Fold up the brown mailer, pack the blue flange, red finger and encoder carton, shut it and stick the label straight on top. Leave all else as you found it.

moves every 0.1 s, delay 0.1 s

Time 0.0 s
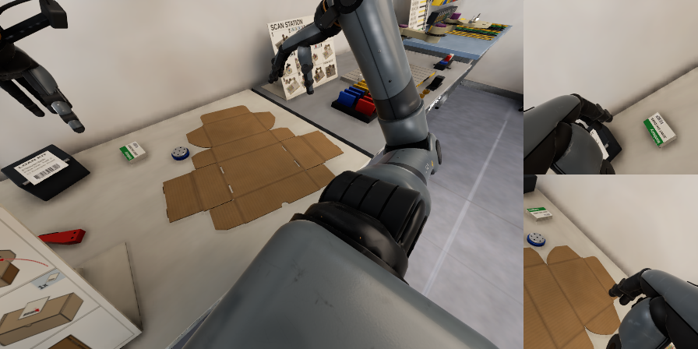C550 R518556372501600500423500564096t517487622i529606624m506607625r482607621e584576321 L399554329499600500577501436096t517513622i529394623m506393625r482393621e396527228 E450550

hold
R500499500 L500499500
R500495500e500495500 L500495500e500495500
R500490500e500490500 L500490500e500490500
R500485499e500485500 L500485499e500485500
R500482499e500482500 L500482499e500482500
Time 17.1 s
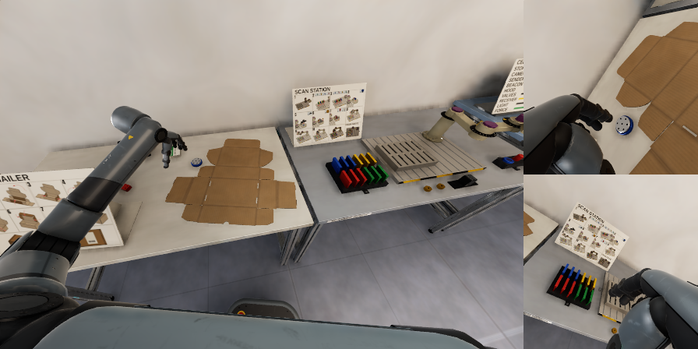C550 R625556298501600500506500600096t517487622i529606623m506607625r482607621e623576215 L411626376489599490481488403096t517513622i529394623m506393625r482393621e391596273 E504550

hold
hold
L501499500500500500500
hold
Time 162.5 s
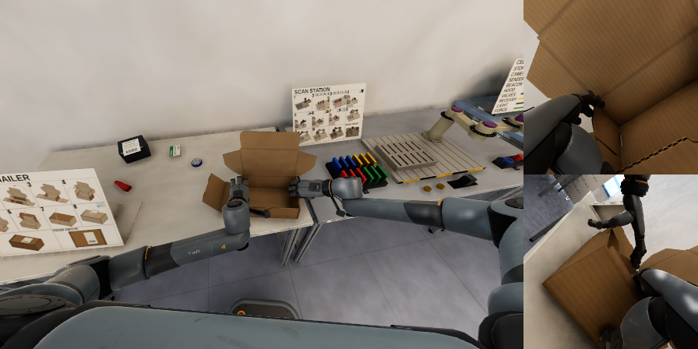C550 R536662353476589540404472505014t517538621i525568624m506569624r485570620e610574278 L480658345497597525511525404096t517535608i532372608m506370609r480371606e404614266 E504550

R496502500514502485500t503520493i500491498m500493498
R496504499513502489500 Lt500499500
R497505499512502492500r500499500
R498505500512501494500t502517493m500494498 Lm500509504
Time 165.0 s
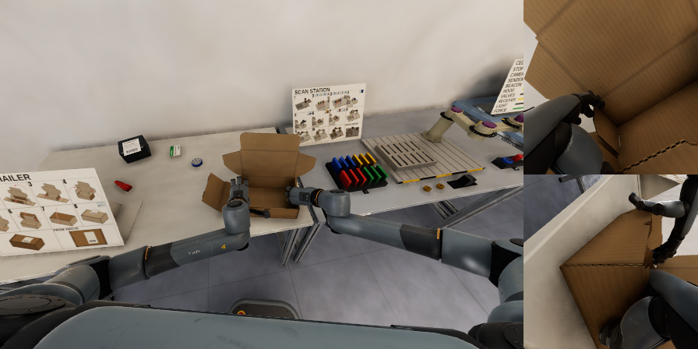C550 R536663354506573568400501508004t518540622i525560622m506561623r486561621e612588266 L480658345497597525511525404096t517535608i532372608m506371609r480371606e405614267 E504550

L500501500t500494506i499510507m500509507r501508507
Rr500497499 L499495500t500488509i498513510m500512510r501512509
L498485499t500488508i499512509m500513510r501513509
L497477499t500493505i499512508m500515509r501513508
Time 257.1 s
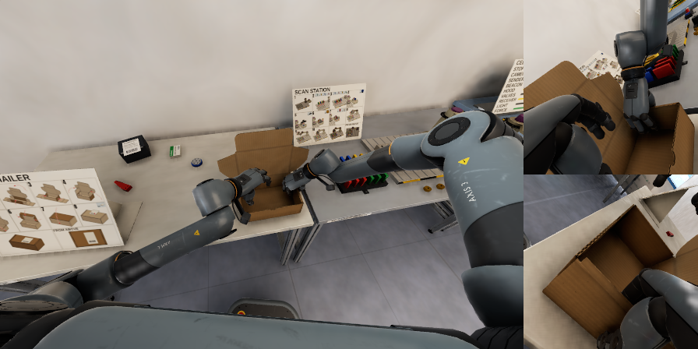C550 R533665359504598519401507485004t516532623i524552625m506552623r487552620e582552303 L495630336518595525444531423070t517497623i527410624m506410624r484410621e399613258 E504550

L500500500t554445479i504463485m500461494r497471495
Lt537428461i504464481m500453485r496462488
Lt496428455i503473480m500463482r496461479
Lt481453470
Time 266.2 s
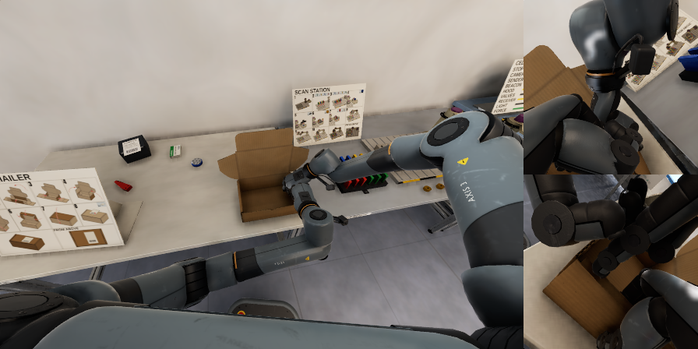C550 R533664359505598519401508485004t517532623i524552625m506553624r487552620e582553304 L535648341496592540512540409000t546456578i523453624m506456575r487460567e455624269 E504550

Rt503518494i499487494m500498499e502506500
R500504500498499500500t503517495i499486494
R500505500497499500500t503515496
Ri499487495m500498500e501508500
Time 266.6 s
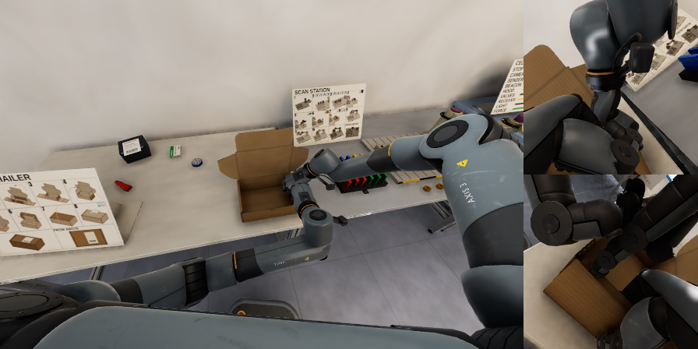C550 R533665360505598518402508484005t516532623i524553625m506553624r487553620e582554304 L535648341496592540512540409000t546456578i523453624m506456575r487460567e455624269 E504550

R500505500498500500500t503515496 L498513502
R501505500498499500500i499488495m500499500
R501505500497499500500t503515496e499506500
Ri499489495e502509500
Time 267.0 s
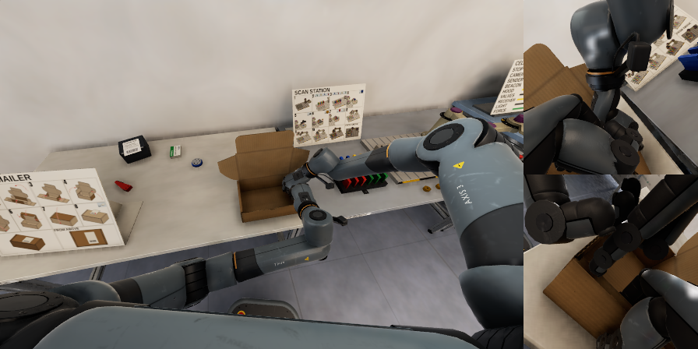C550 R533665360505599515402507483005t516531623i524552625m506553624r487552620e582556304 L534648341496592540512540409000t546456578i523453624m506456575r487460567e455624269 E504550

R501506500t502514496
hold
hold
Rt501507498i500494498
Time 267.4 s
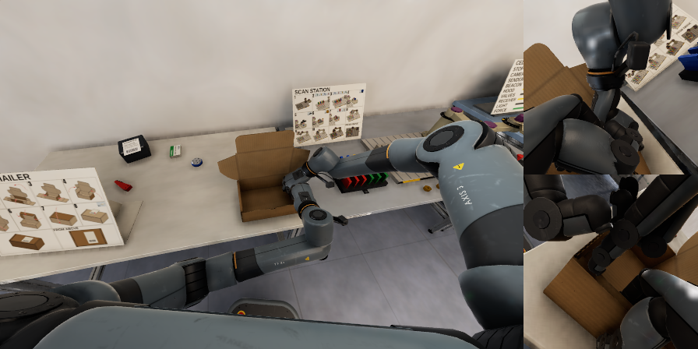C550 R533665360505599514402507483005t517531623i524552625m506553624r487552620e582557304 L535648341496592540512540409000t546456578i523453624m506456575r487460567e455624269 E504550

R501504500t501500500i500500501m500499500r500499500
Rt500499500i500501500m500501500r500501500e504506498
Rt500499500i500502500m500502500r500502500
Rt500499500i500502499m500503500r500503500
Rt500498500i500503500m500503500r500504500
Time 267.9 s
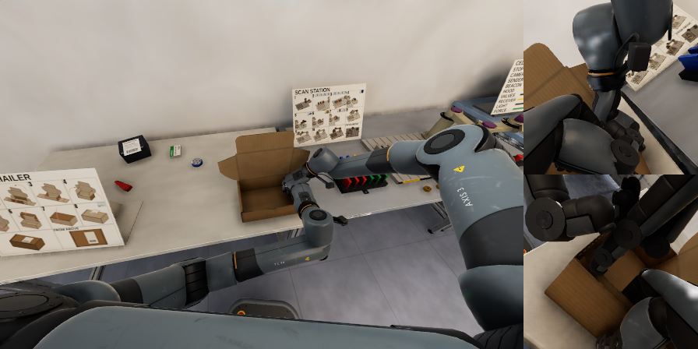C550 R533666359505599514402507483008t516529624i524554625m506554624r487553620e583558303 L535648341496592540512540409000t546456578i523453624m506456575r487460567e455624268 E504550

Rt500493500i501513500m500511500r499512500
R500501502t500488500i501516500m500516500r498517501
Rt501486500i502516500r499513501
Rt501492500i501512500m500512501r499511501
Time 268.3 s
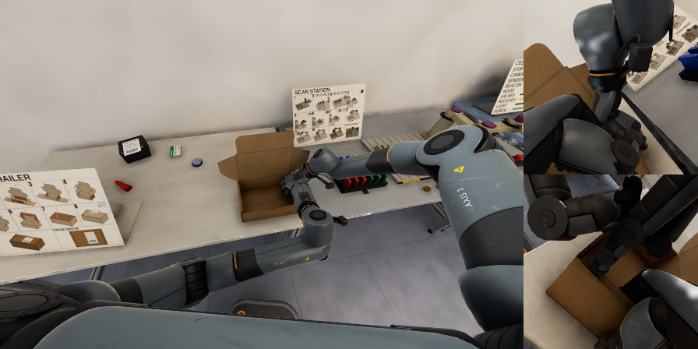C550 R533666359505599514402507483026t516522624i525565625m506565624r486565620e583559303 L535648341496592540512540409000t546456578i523453624m506456575r487460567e455624268 E504550

Rt500498500r499507500
Rt500502500m500505500
hold
Rt500501500r500501500
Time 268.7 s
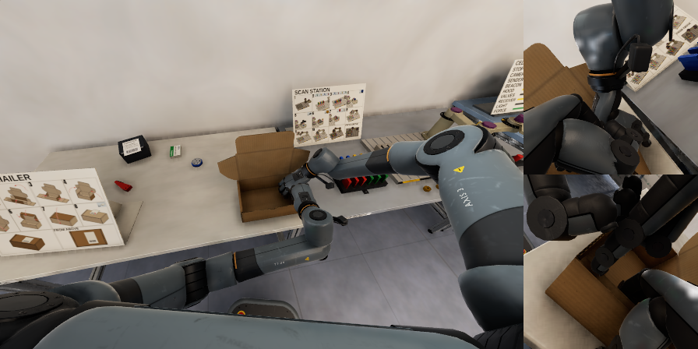C550 R533666359505599514402507483045t517516624i526577625m506576625r485576621e583559303 L535648341496592540512540409000t546456578i523453624m506456575r487460567e455624268 E504550

hold
R500500502
R500499501
R500499501e503501499
R501499502e504502498 L498511502
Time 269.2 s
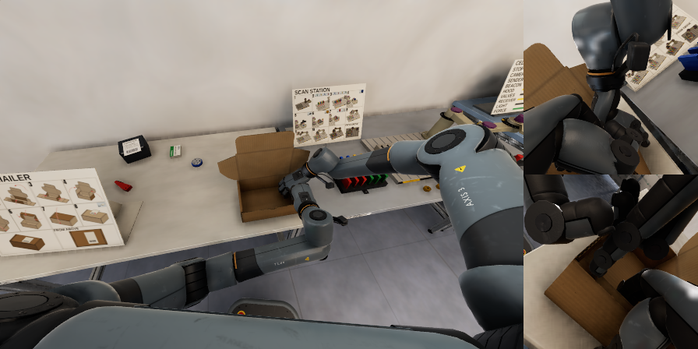C550 R533665359505599514402507483044t517516624i526577625m506577624r485577621e583558303 L535648341496592540512540409000t546456578i523453624m506456575r487460567e455624268 E504550

R502498502e504502499 L499509502
R503497502e504499498 L499506501
R502497502e502498499 L499503500
R502496501e503499499 L498499500
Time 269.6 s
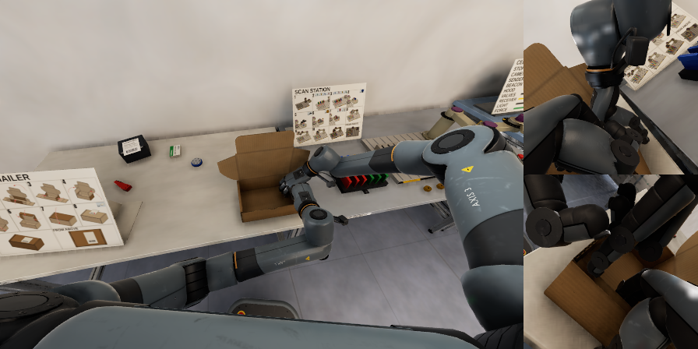C550 R534663359505599514402507483044t517516624i526577625m506577624r485577621e585558302 L534647340496592539512539409000t546456578i523453624m506456575r487460567e455624268 E504550

R501496500e502499500 L498494500
R500496500e500496500 L498492500
R500497500e499497501 L498493499
Re500499500 L498496499
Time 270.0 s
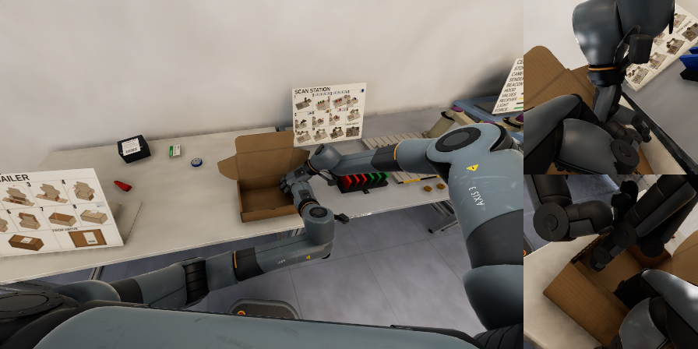C550 R534662359505599513402507483044t517516624i526577625m506577624r485577621e586557301 L534645340495592538511539409000t546456578i523455623m506456575r487460567e455624268 E504550

R500500500
hold
hold
R500497500500500501500 L494497498499501500500
R500492500500500502500 L487494495498502500500
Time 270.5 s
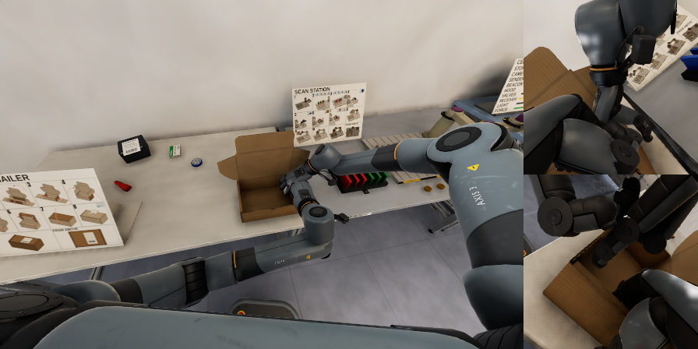C550 R534662359504599513402507483044t517516624i526577625m506577624r485577621e586557301 L533644340495592538511538408000t546456578i523455623m506456575r487460567e455624268 E504550

R500486501501500503500 L476490491497502499500
R501481501501500504500 L467486488495503499500
R502479501501500504500 L460487487494503500500e465505488
R502479499 L455489487494503500500e461503487
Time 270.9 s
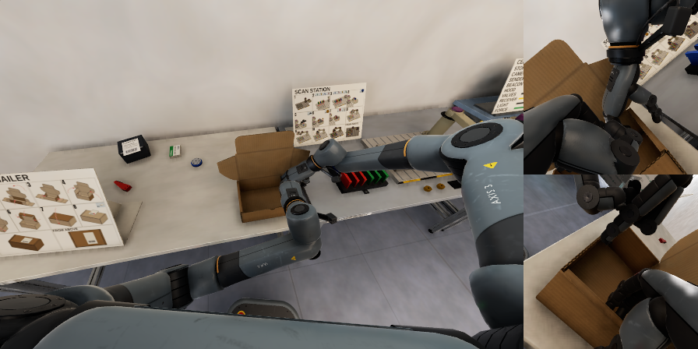C550 R534655359499599515402502483044t517516624i526577625m506577624r485577621e589554300 L522640336498595533508533406000t546456578i523455623m506456575r487460567e446626264 E504550

R503478498500500501500 L450492488494503500500e457501482
R503478497499501501500 L446494488493503500500e455499479
R505479495499502501500 L443496489493503500500
R507482492499504501500 L443497490494503500500
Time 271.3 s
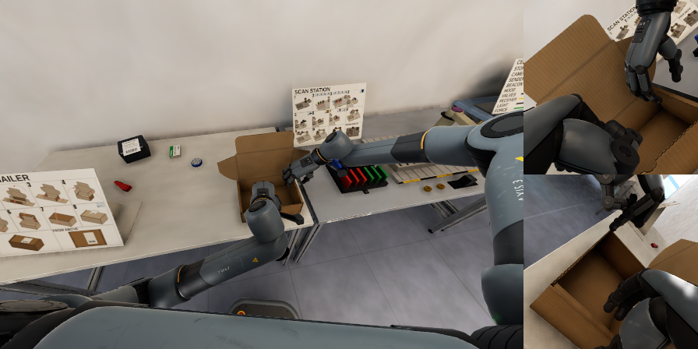C550 R535645358497599514401500484044t517516624i526577625m506577624r485577621e592548297 L499636330500597524503524403000t546456578i523455623m506456575r487460567e427626257 E504550

R513485489498509501500 L445498492494503501500
R518488486498515502500 L446499494494503501500e458483475
R524492482498522503500 L447500496495502501500e459479475
R528496479498526504500 L448501497495502500500e462477473
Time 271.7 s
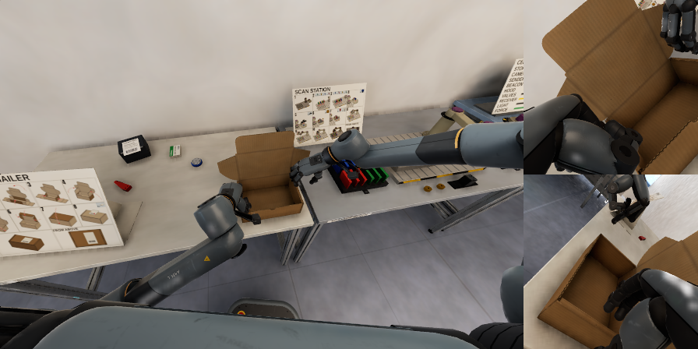C550 R542639353498599513400497501044t517516624i526577625m506577624r485577621e600541290 L475636327501599515498515401000t546456578i523455623m506456575r487460567e408621245 E504550

R530497477498528504500 L448502497495502500500e466474472
R531497477498529504500 L448502498496502501500e469472472
R531497477497529504500 L448502498496502501500
R530498477497529504500 L448502498496502501500
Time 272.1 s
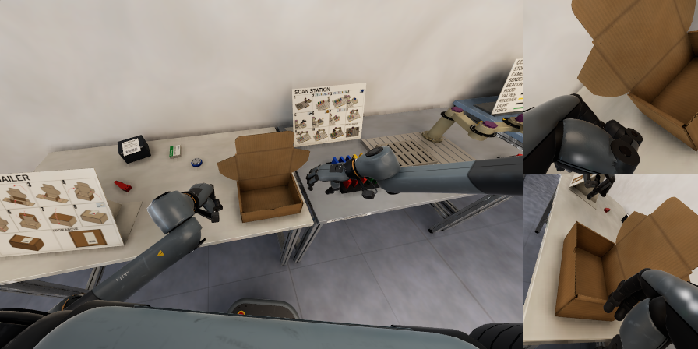C550 R555637343497599511410492544044t517516624i526577625m506577624r485577621e613538274 L452637326501600508495508400000t546456578i523455623m506456575r487460567e392610233 E504550

R530498477498528504500 L448502499496502501500
R529498478498526504500 L451503499496501501500
R522498483498521503500 L462502499497501500500
R514499490499514502500 L476501499498501500500
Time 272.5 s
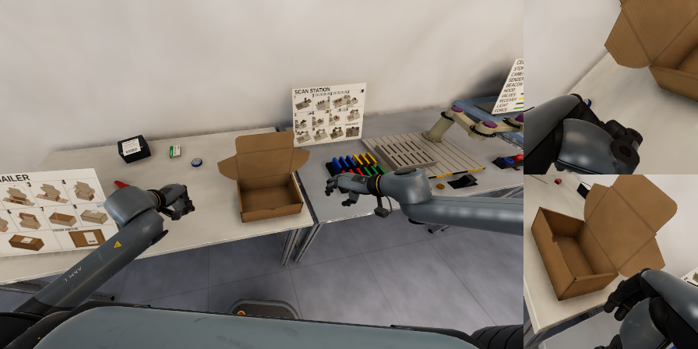C550 R567636333495599509436490576044t517516624i526577625m506577624r485577621e622538254 L430638325500600501492501400000t546456578i523455623m506456575r487460567e384597222 E504550

R506501496 L488501500
R502501499
R501501500500500500500
R500500500
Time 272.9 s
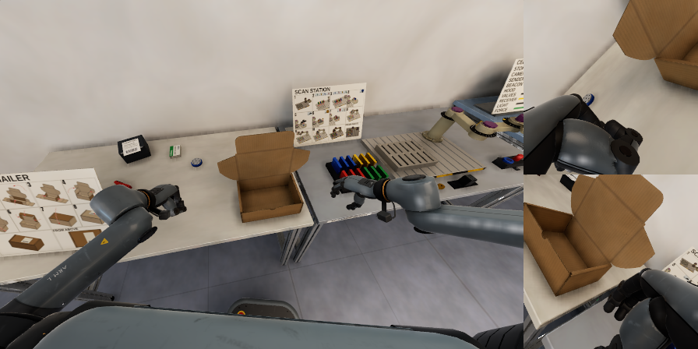C550 R570636331494599509443489581044t517516624i526577625m506577624r485577621e623538248 L426638324500600500491500400000t546456578i523455623m506456575r487460567e382594219 E504550

hold
hold
hold
Lt500501508i501490503m500500504r500500501
Lt499510529i502476506m500496521r500502513
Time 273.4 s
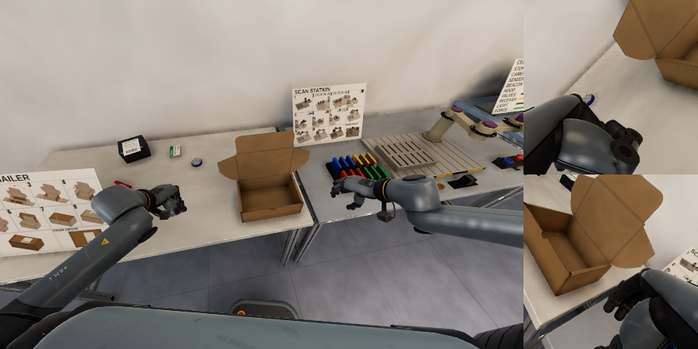C550 R570636331494599509443489582044t517516624i526577625m506577624r485577621e623538248 L426638324500600500491500400000t546456578i523455623m506456575r487460567e383594219 E504550

Lt488533543i504457504m500475541r500489538
R500500500 Lt476549535i505451499m500451542r497454552
Lt474545515m500444525r495437538
Lt487526500m500462508r496448513
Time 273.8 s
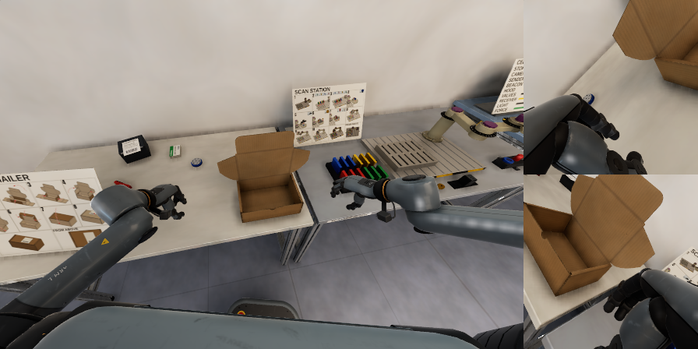C550 R570636331494599509443489581044t517516624i526577625m506577624r485577621e623538248 L426638325500600500491500400045t536486622i527416628m506433617r487447608e382594219 E504550

Lt491510497i501491497m500482500r498475499
Lr499490498
Lm500497500
Lt499501500 B505500500
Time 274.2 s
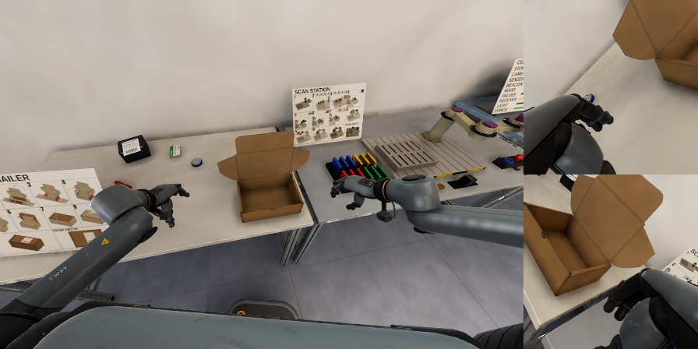C550 R570636331494599509443489581044t517516624i526577625m506577624r485577621e623538248 L426638324500600500491500400096t518512622i529397625m506394625r482395621e382594219 E504550

B518500500
B534500500
B544500500
B546500500
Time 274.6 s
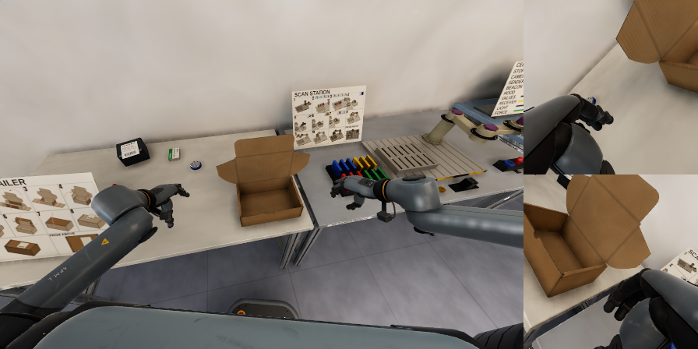C549 R570636332494599510443489581044t517516624i526577625m506577624r485577621e623539250 L426637325500600501491501400096t517513622i529397625m506393625r482393621e383594222 E504550

B538500500
B523500501
hold
hold
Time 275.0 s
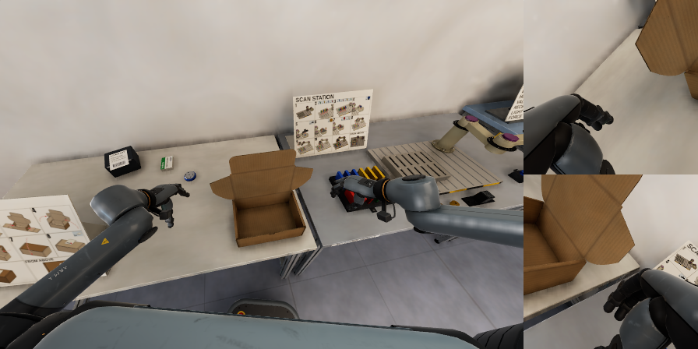C550 R570637330494599508443490582044t517516624i526577625m506577624r485577621e623538245 L426638323500600499491499400096t517513622i529397625m506393625r482393621e382594217 E504550

L499498496
hold
hold
hold
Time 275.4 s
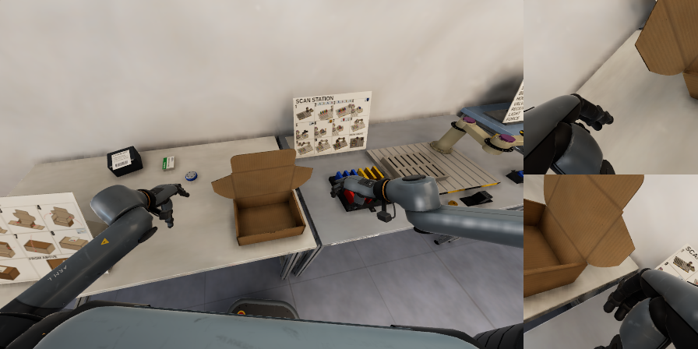C550 R570636332494599509443489581044t517516624i526577625m506577624r485577621e623538249 L426638325500600500491500400096t517513622i529397625m506393625r482393621e383594220 E504550

hold
hold
L498501510t500495501i500503500m500505499r500505500
L496505524t500490502i499509500m500511500r501511500
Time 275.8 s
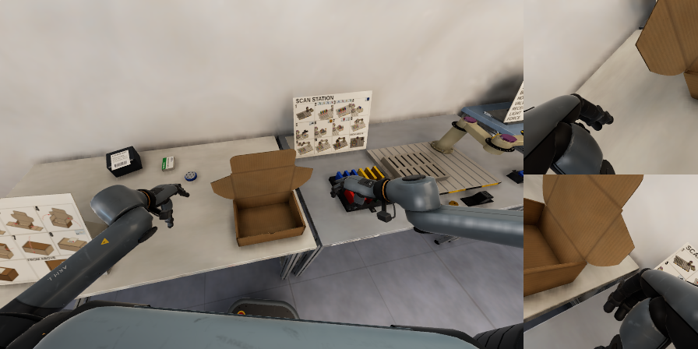C550 R570636331494599509443489581044t517516624i526577625m506577624r485577621e623538248 L426638325500600500491500400096t517513622i529397625m506393625r482393621e383594220 E504550

L493509540t500490501i499508500m500512500r501512500
L490510552t500493500i500500498m500506500r500505500
L489510557t500496500i500501499m500504500r500503500
L489510558t500493501i500503500m500503500r500502500
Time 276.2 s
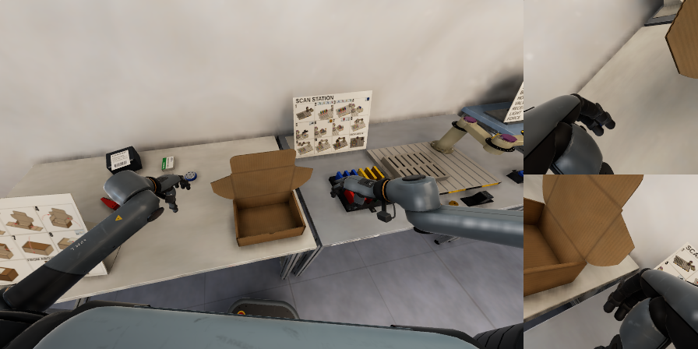C550 R570636331494599509443489581044t517516624i526577625m506577624r485577621e623538248 L423641340500600500491500400080t517502623i528406625m506405625r483405621e382597234 E504550

L489511559t500499500i500502500m500502500
L489511559
L489511559
L489510556
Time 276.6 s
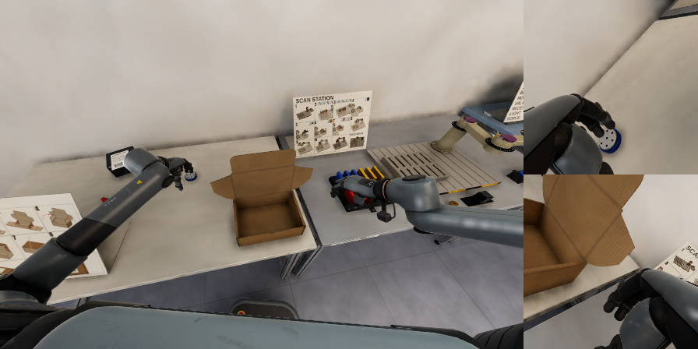C550 R570636331494599509443489581044t517516624i526577625m506577624r485577621e623538248 L418646366500600499491499400075t517499624i528407625m506407624r483407621e387600257 E504550

L492508544
L495505529
L498502513
L500500503
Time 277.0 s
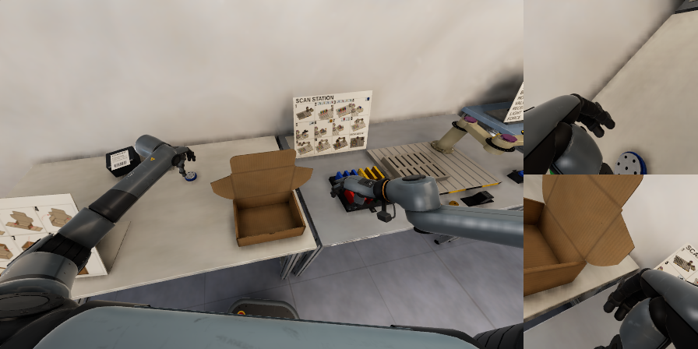C550 R570636331494599509443489582044t517516624i526577625m506577624r485577621e623538247 L414649385500600499491499400076t517500623i528407625m506407624r483407621e394600273 E504550

L500501499
hold
hold
hold
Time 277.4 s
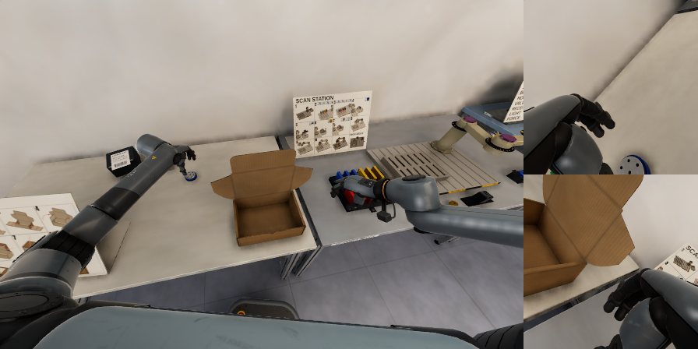C550 R570636331494599509443489581044t517516624i526577625m506577624r485577621e623538248 L414649386500600500491500400076t517500623i528407625m506407624r483407621e395600274 E504550

L500505500
L499512500
L497521501500499500500
L497526501
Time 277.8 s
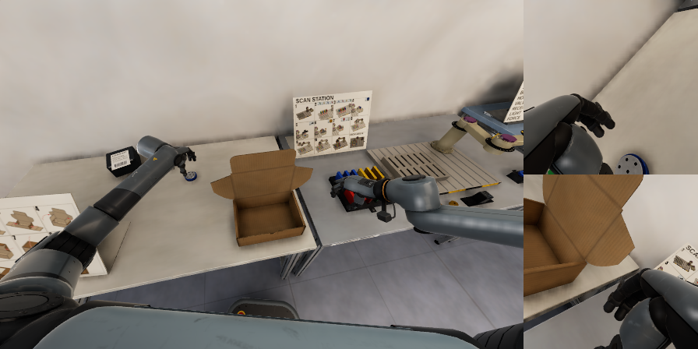C550 R570636331494599509443489581044t517516624i526577625m506577624r485577621e623538248 L414652386500600500491500400076t517500623i528407625m506407624r483407621e395601274 E504550

L498526500
L499522500
L499518500
L500516500
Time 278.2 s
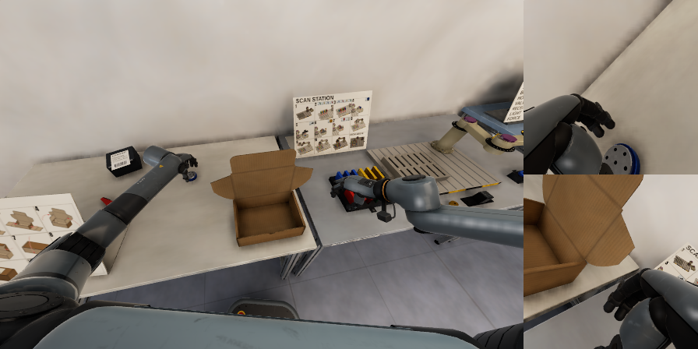C550 R570636331494599509443489581044t517516624i526577625m506577624r485577621e623538248 L413663386500600500492500400076t517500623i528407625m506407624r483407621e398604274 E504550

L500512500
L500507500
L500503500
L500502499
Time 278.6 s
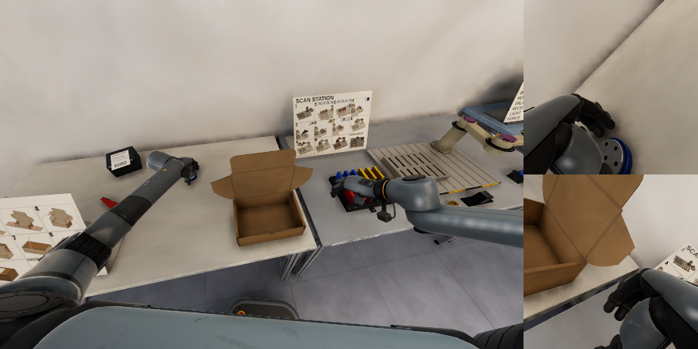C550 R570636331494599509443489581044t517516624i526577625m506577624r485577621e623538248 L413668387500600500492500400076t517500623i528407625m506407624r483407621e400605275 E504550

hold
hold
Lt500496500i500504500m500503500r500503500
Lt500494500i499506500m500505500r500505500
Lt500494500i499506500r500505500
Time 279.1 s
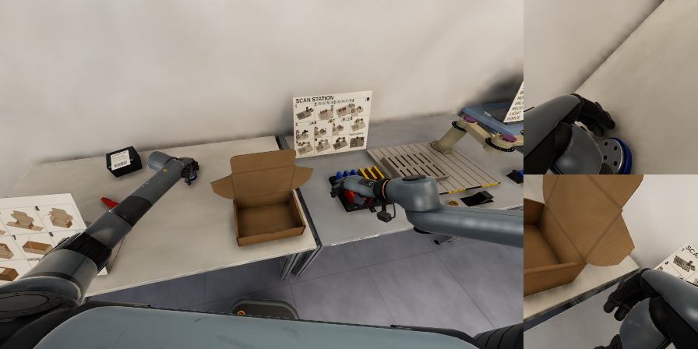C550 R570636331494599509443489581044t517516624i526577625m506577624r485577621e623538248 L413668387500600501492501400075t517499623i528408625m506407624r483407621e400605275 E504550

Lt500494500i499506500m500506500r500505500
Lt500494500i499506500m500505500r500505500
Lt500494500i499506500m500505500r500505500
Lt500494500i499505500m500505500r500505500
